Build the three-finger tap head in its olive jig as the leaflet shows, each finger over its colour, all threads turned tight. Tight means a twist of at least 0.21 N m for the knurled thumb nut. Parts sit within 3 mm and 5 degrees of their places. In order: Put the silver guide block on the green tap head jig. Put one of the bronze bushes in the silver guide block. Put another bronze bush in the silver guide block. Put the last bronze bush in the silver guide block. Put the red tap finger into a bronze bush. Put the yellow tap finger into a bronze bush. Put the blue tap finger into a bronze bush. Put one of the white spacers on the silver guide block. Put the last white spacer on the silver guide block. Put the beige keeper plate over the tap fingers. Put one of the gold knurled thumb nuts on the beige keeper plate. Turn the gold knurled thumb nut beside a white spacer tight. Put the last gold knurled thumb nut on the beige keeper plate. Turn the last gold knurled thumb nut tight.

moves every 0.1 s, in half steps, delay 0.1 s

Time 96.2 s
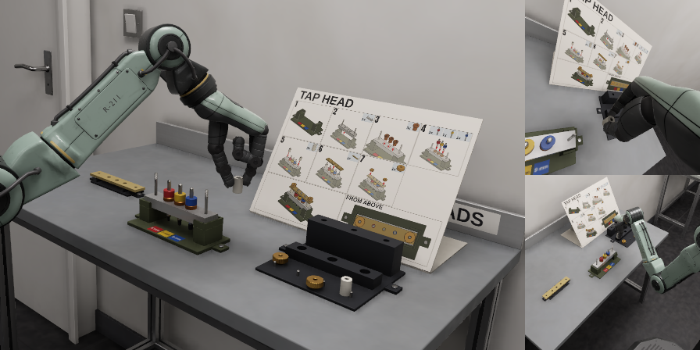C517 R493576492506600501596494526003t519540649i521570650m508554576r487552568e403571442

R452492527501466502500
R457496523501468502500
R466502518500474503500
R476506515500480503500
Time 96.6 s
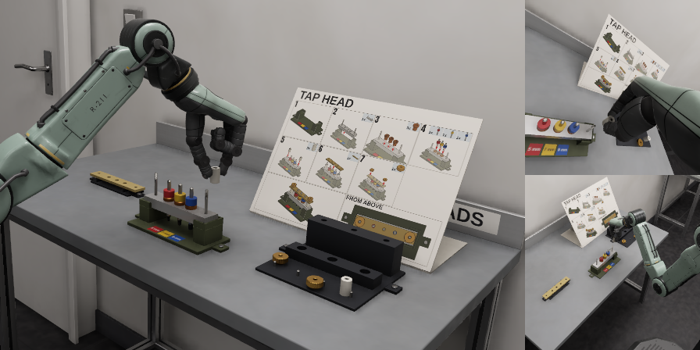C517 R481574499505600503585494552003t519540649i521570650m508554576r487552568e400573440

R486510509501486502500
R493512504501492502500
R498510501
R500504500
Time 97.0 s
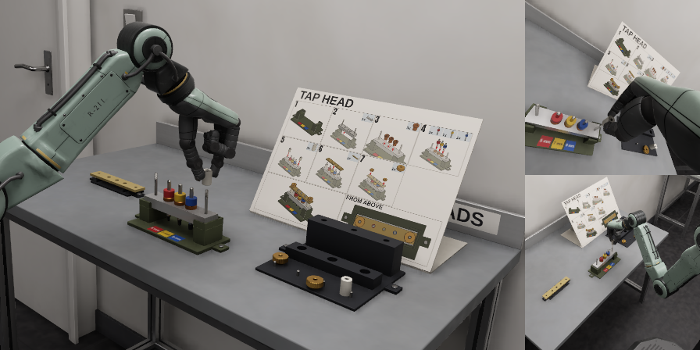C517 R478576500504600503580495560003t519540649i521570650m508554576r487552568e398573439

R500500500500500500500
hold
hold
R498504501502500499500
R498510501
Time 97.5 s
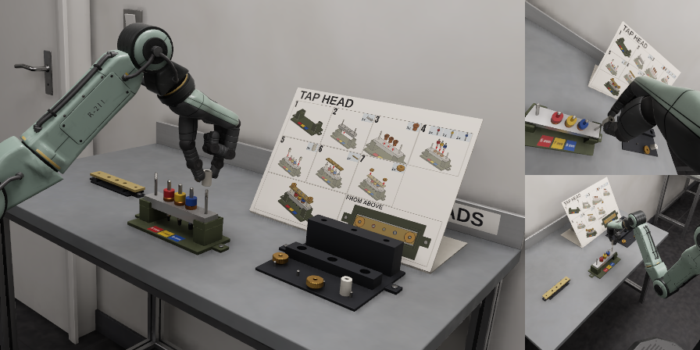C517 R478577500504600503580495560003t519540649i521570650m508554576r487552568e398573439

R500512500
R500510500
R500510500
R500510500
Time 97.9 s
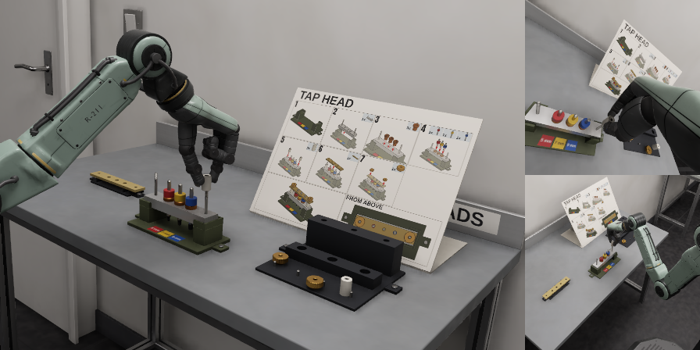C517 R478579501504600504580494560003t519540649i521570650m508554576r487552568e396574438

R500510500
R499510498
R499510498
R500510500
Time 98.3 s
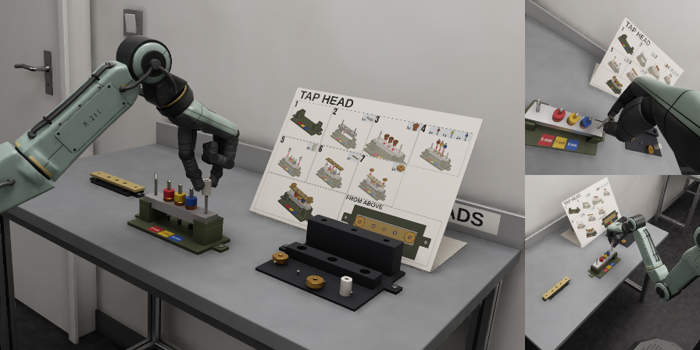C517 R478581501505600504580494560003t519540649i521570650m508554576r487552568e395574437

R500510500
R500510500
R500510500
R500510500
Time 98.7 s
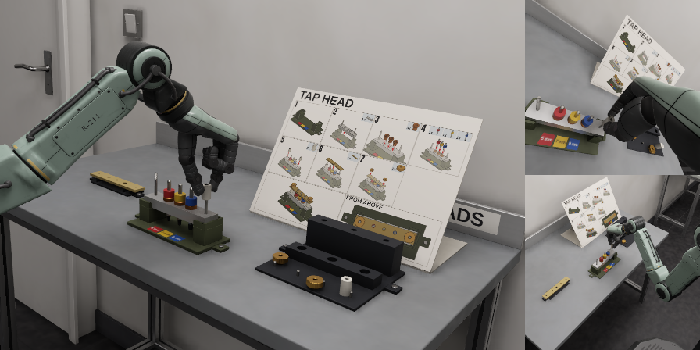C517 R478584501504600504580494560003t519540649i521570650m508554576r487552568e394574436

R500510500
R500510500
R499510498
R499510498
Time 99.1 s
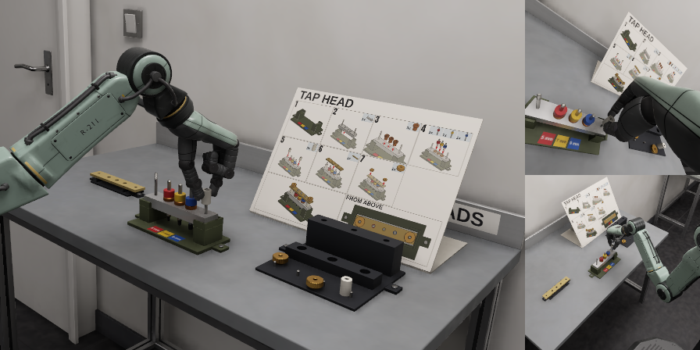C517 R478586501505600504580494560003t519540649i521570650m508554576r487552568e393575436

R500512500
R500510500
R500510500
R500510500
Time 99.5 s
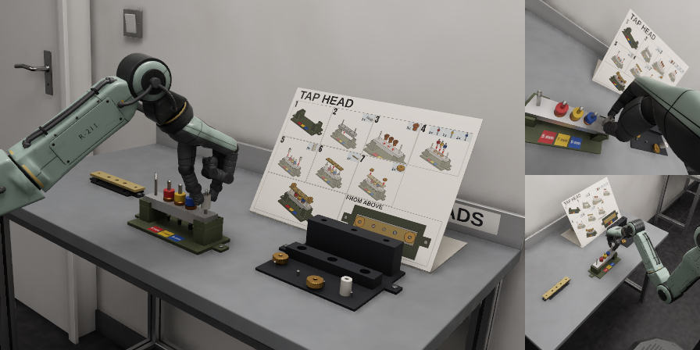C517 R478588500504600504580494560003t519540649i521570650m508554576r487552568e392575435

R500510500
R500508500
hold
R500502500
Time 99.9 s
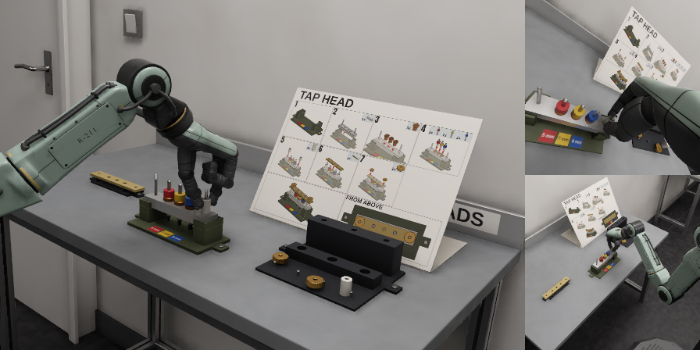C517 R478590500504600504580494560003t519540649i521570650m508554576r487552568e391575434

hold
hold
Rt504515496i503485495
R498502501t501505499i501495499
Rt499500500i500501500
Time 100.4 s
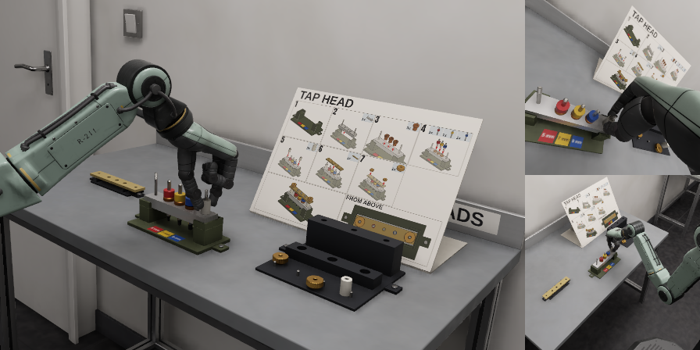C517 R478591500505600504580494560003t520540649i521570650m508554576r487552568e391575434

R500496500t500499500
R502476499500498500500
R506454495502496499500t501499500i500500499
R530444477500494500500t500498499i499502499
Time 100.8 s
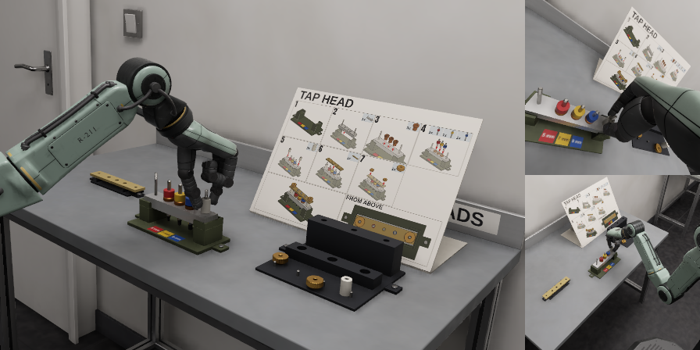C517 R478589501504600504579494560007t519538649i521572651m508554576r487552568e392575435

R558452457500490500500t500494499i499508499m500499503r500499503
R578474443500486500500t500491500i499511500m500498505r500499506
R584500438500486500500t500490500i499511500m500497506r500499506
R585514437500488500500t500494500m500500507r500499506
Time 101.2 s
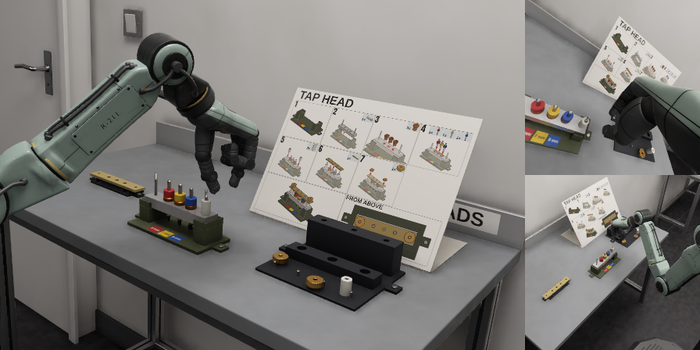C517 R487579494505600505576493565012t519534648i521577650m508553578r487551570e403572436

R584522438500490500500m499501507r500498505
R582526439500492500500m499501506r500498504
R582530439499492498500m500500503r500499503
R584530438499492498500m500500502
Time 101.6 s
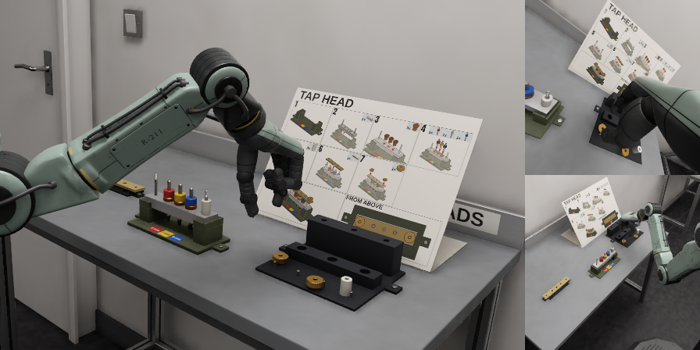C517 R505583480503600505569494572024t519526648i520586650m508552587r487549578e415568433

R582530439500492497500
R578528440500492497500
R575524443499494498500
R565518453499496498500
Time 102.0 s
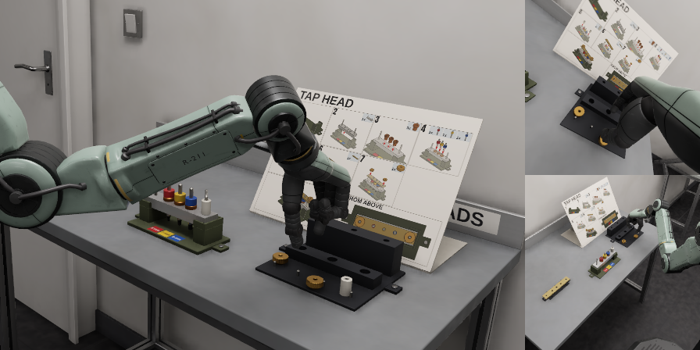C517 R526590465503600506564494577024t519526648i520586650m508552589r487548580e427562428

R552512462500496497500
R537508472
R523504484
R512500493500500500500
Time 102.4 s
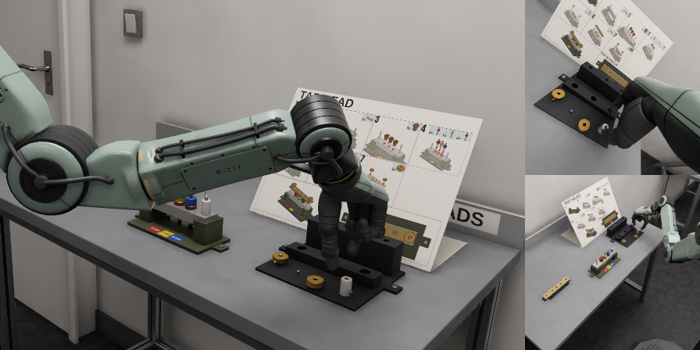C517 R538594456504600506561493579024t519526648i520586650m508552589r487548580e437556424

hold
hold
hold
R498516501499500498500t500503500i500498500
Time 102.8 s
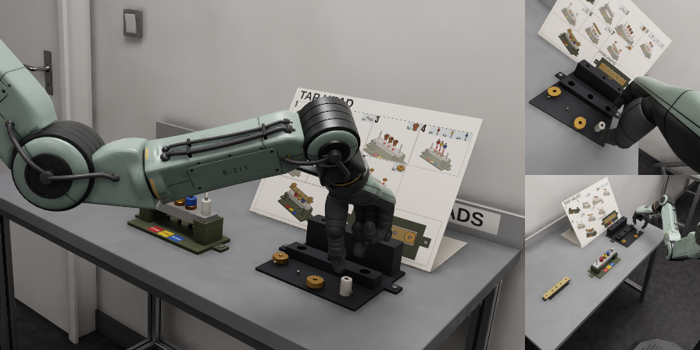C517 R539594455504600506561493579024t519526648i520586650m508552589r487548580e438555424

R500532503t500504500i500496500
R501540502497500500500t500504500
R501540502t500503500i500496500
R501532502t500503500i500496500
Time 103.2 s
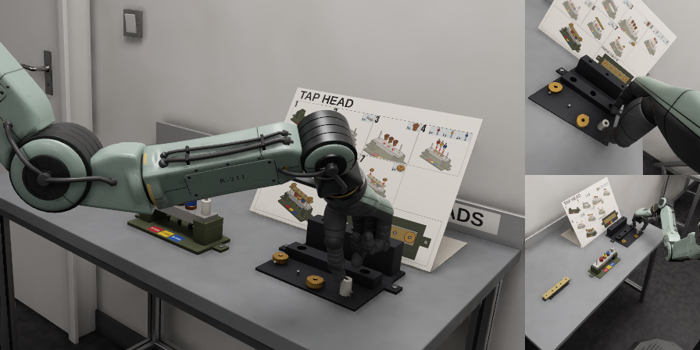C517 R540599455504600505561494579019t519530648i520584650m508552589r487548580e438555424

R501518502t500503500i500496500
R500508500t500503500i500496500
Rt500503500i500496500
Rt500503500i501496500
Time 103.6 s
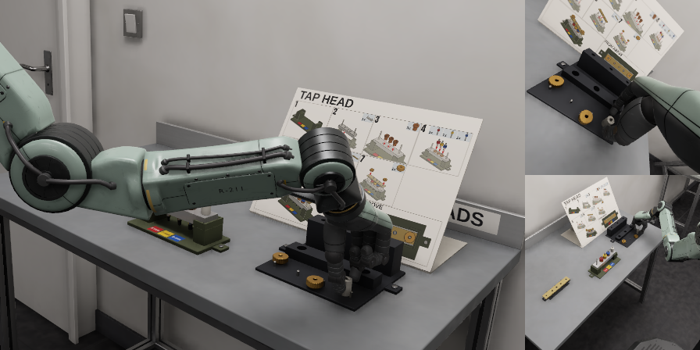C517 R540604456504600504561494579014t520533648i520579650m508552589r487548580e437555424

Rt500503500i501496500
Rt500503500i501496500
Rt500503500i500496500
Rt500503500i500496500
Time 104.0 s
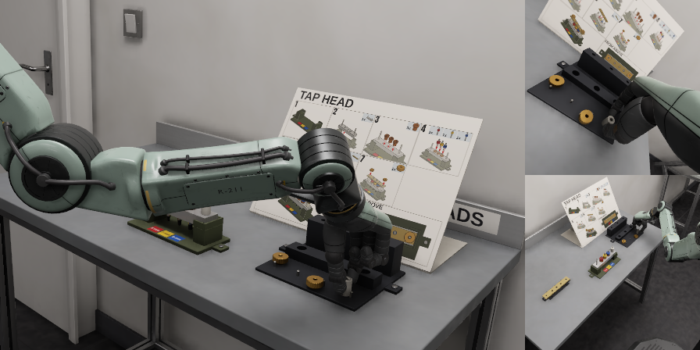C517 R540604456504600504561494579009t520536648i521575650m508552590r487548580e437556424

Rt500504500i500496500
Rt500502499i500497499
Rt501509497i502491496m500500497r500500497
Rt502516495i503484494m500500496r500500496
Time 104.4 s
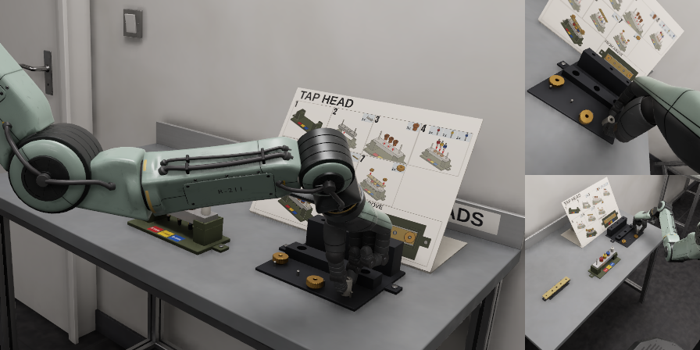C517 R540604456504600504561494579005t520538649i521572650m508552590r487548580e437556424

Rt502518494i503484494
R498496501m500500496r500500497
R495482504m500500496r500500497
R489468509m500500496r500500497
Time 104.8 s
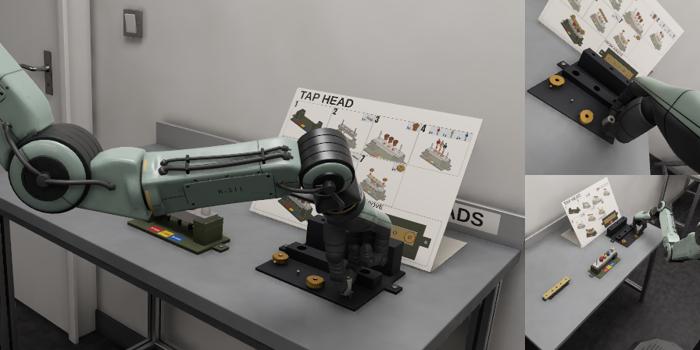C517 R540604456504600504561494579003t519540648i523570649m508552585r487548575e437556424

R470456523m500500496r500501497
R448450538m500500496r500501497
R436448548
R430452553m500501497r500501497
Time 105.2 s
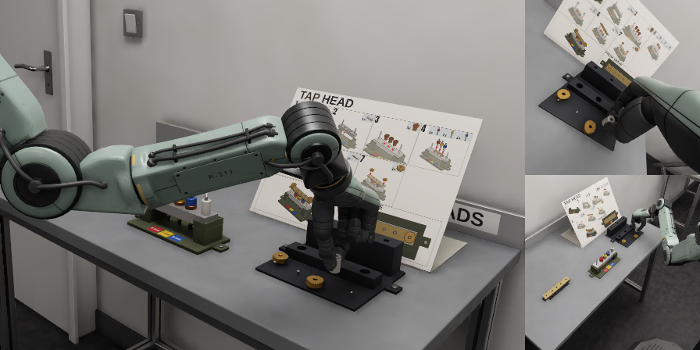C517 R533595460505600504561494579003t519540648i523570649m508553580r487549571e432559426

R427458556
R427464556
R425466557500500503500t503517495m500501499r500502499
R424468558
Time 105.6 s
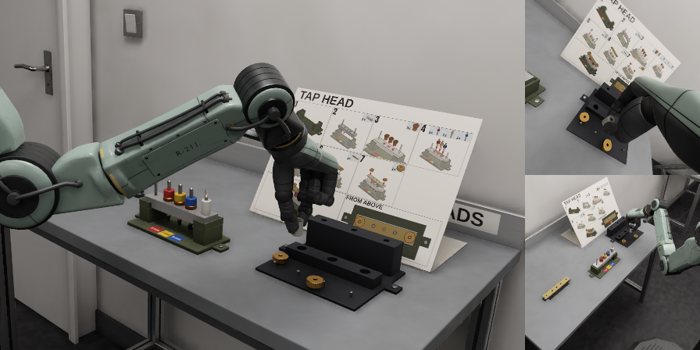C517 R518585472505600504561494579003t519540648i523570649m508554577r487550568e422565431

R424470558
R424472558
R424472558
R422474557
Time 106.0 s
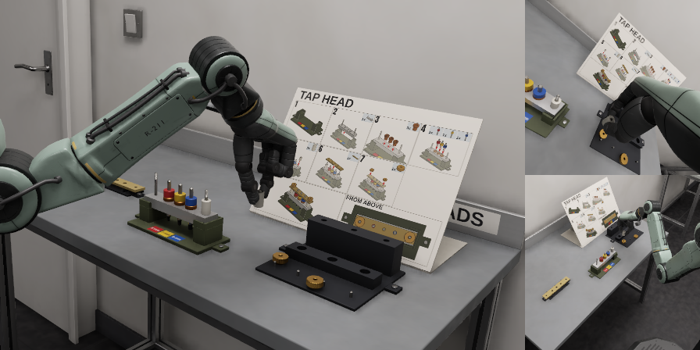C517 R501579485505600504562494579004t519540648i523570649m508554576r487552568e414569435

R422478557
R424480558
R422482560
R422486560
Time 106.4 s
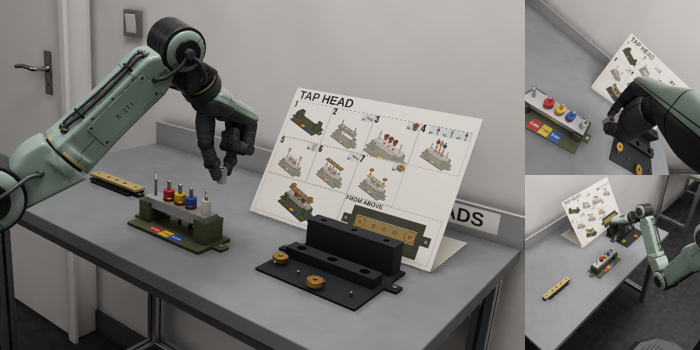C517 R483573498504600504562494579004t519540648i523570649m508554576r487552568e406571439

R421490558
R421494558t504517495
R422500557
R428506555
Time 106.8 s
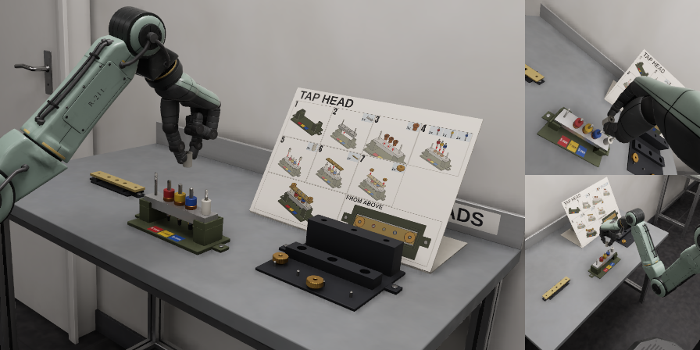C517 R466571511504600504562494579004t520540648i523570649m508554576r487552568e398573442

R442514546
R457522533
R474524519
R486522509
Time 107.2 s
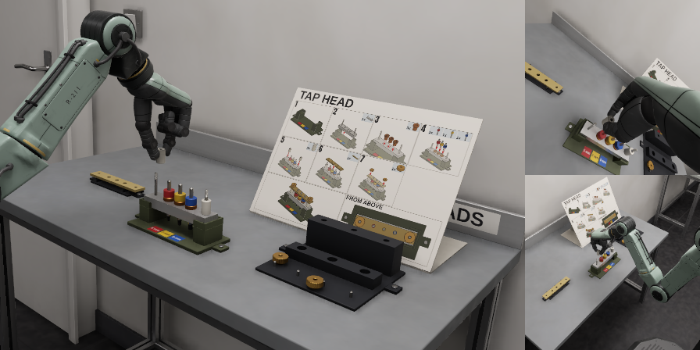C517 R453574521504600504561495579004t520540648i523570649m508554576r487552568e392574443

hold
hold
R500500500
hold
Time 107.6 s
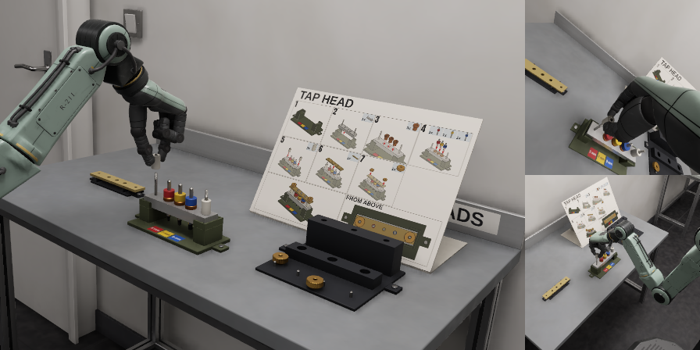C517 R451577522504600504561495579004t520540648i523570649m508554576r487552568e390574442

hold
R500504500498502501500
R501508502
R501510502
R500510500
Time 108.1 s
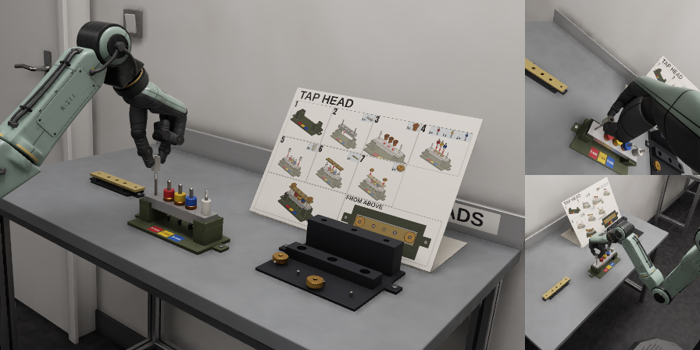C517 R451578522503600503562495578004t520540648i523570649m508554576r487552568e390574442

R499510498
R500510500
R500510500
R500510500
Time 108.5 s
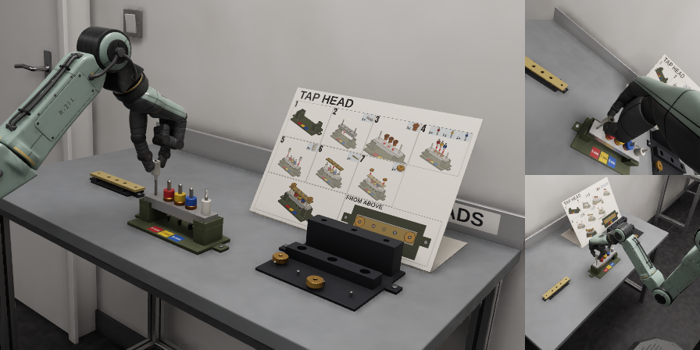C517 R451580522503600503562495578004t520540648i523570649m508554576r487552568e389575441

R500510500
R500510500
R500510500
R500510500
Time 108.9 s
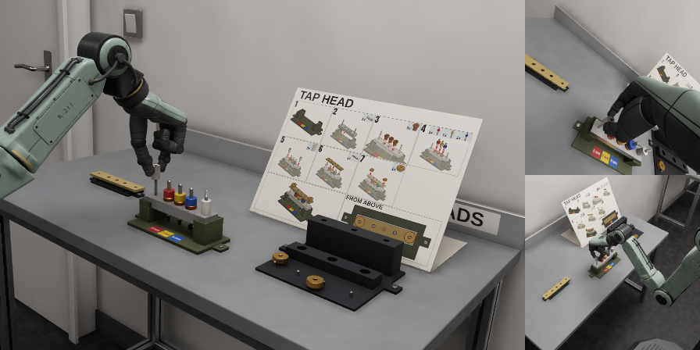C517 R451583522503600503562495578004t520540648i523570649m508554576r487552568e388575440

R500512500
R500510500
R500510500
R500510500
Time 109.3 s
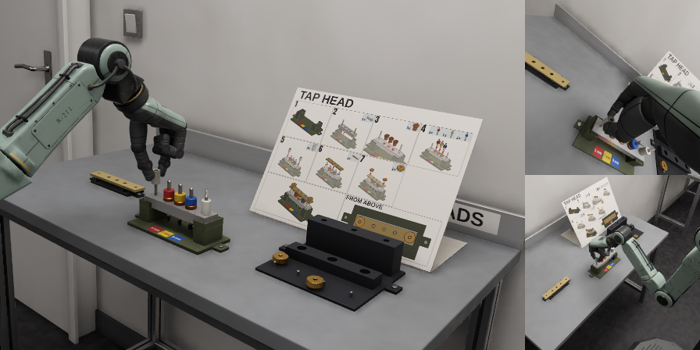C517 R451585522503600503562495578004t520540648i523570649m508554576r487552568e387575438

R499510498
R499510498
R500510500
R500510500
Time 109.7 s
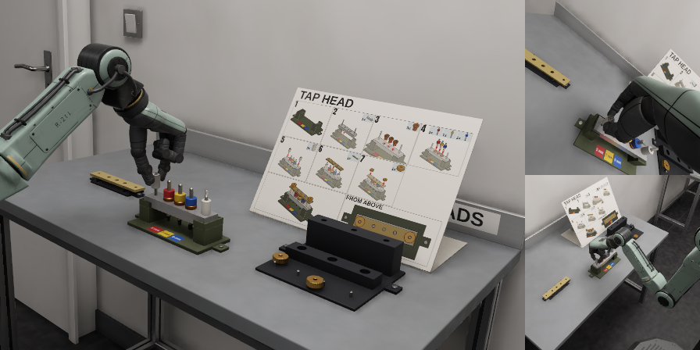C517 R451587522503600503562495578004t520540648i523570649m508554576r487552568e386576437

R500510500
R500510500t504517494i501485495
R500510500
R500510500
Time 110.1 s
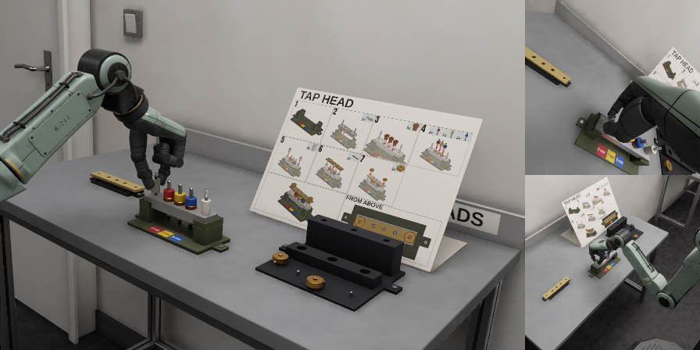C517 R451589522503600503562496578004t521540648i522570649m508554576r487552568e386576437

R500506500
hold
hold
R500502500t501508498i501492498
Rt500501500i500499500
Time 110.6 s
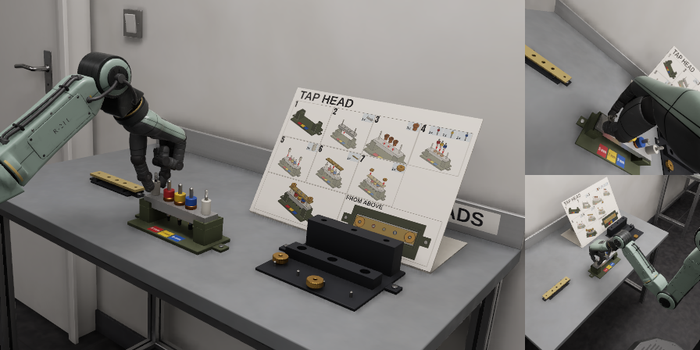C517 R451591522503600503562495578003t522541648i521571650m508554576r487552568e385576436

Rt500499500i500501500
R500498500
R500484500t500499500i500501500
R498466501498500501500
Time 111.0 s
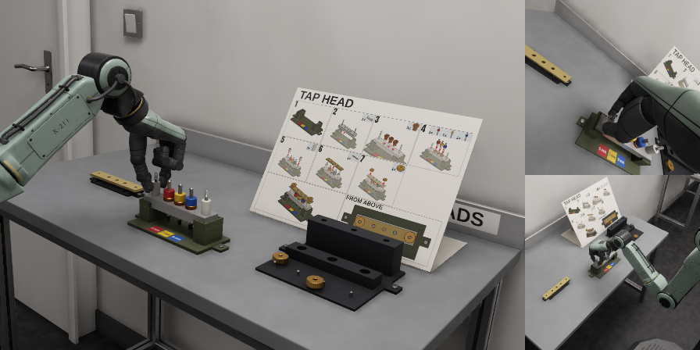C517 R451590522503600503562496578006t522538648i521573650m508554576r487552568e385576436

R497454505497500503500t500495500i499505500m500500501r500500501
R496450511497500505500t499491500i498510499m500501504r500498505
R495458512497500505500t499490500i499511499m500498508r500499506
R493470511495500504500t498493500i499507500m500496507r500499506
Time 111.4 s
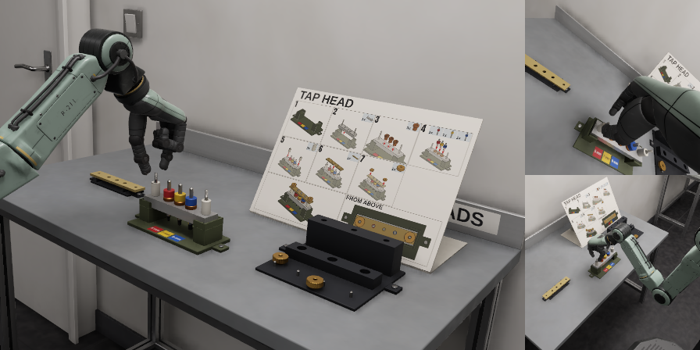C517 R450581523501600502562498578017t521532648i520581650m508555579r487551571e389574441

R495482507m500499507r500499506
Rm500500506r500498505
R500500500m500500503r500498504
Rm500500502
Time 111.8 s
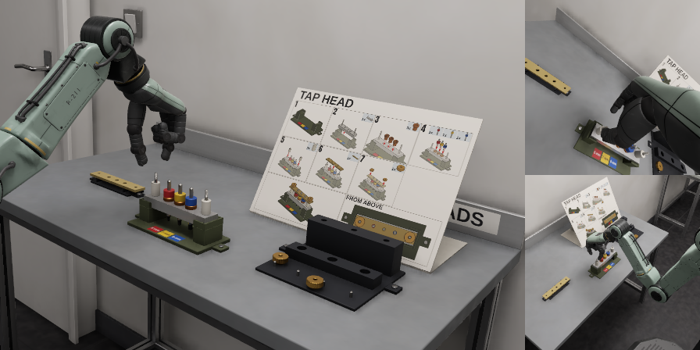C517 R449577525500600500562500578023t520527648i520586650m508552587r487549578e392573445

hold
Rt500496501i501506501m499501506
Rt500484503i501517502m499503523
Rt500473502i507530501m498526549
